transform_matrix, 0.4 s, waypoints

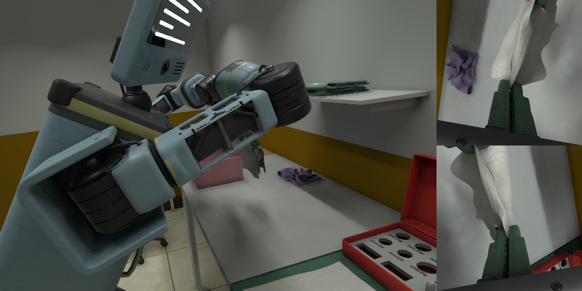R 470 93 256, 46 10 -89, 89 -6 45, 3. L 466 196 254, 47 -8 -88, -88 -4 -47, 3. Base. Camera 134 -698 466, 25 94 -24, 95 -28 -10
right matrix: 0.010 0.890 0.455 0.470 0.994 -0.060 0.096 0.093 0.113 0.451 -0.885 0.256; gripper: 0.003
left matrix: 0.002 -0.883 0.470 0.466 -0.996 -0.042 -0.075 0.196 0.086 -0.468 -0.879 0.254; gripper: 0.003
base: 0.000 0.000 0.000

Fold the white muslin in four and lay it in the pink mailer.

right matrix: 0.011 0.890 0.455 0.470 0.994 -0.060 0.093 0.093 0.111 0.451 -0.886 0.256; gripper: 0.000
left matrix: 0.002 -0.882 0.470 0.466 -0.996 -0.042 -0.076 0.197 0.087 -0.468 -0.879 0.254; gripper: 0.005
base: -0.002 0.029 0.000
